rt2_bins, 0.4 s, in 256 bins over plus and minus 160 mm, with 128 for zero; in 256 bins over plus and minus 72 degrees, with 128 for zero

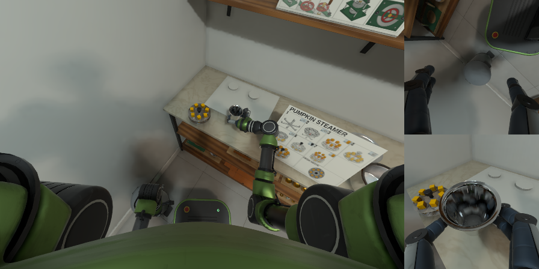R 621 -178 965, 83 25 -49, 30 -95 1, 56, tips 0 -38 145, 12 36 147, -12 35 146. L 172 231 777, 28 9 -96, -96 -6 -28, 126, tips 0 75 145, 12 -74 147, -12 -74 147. Base. Camera 98 2 1645, 50 1 -87, 3 -100 0

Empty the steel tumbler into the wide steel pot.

0 135 147 82 127 131 130 171 128 128 128 128 128 128 128 128 128 128 128 128 128 128 128 0 128 128 128 128 128 128 128 128 128 128 128 128
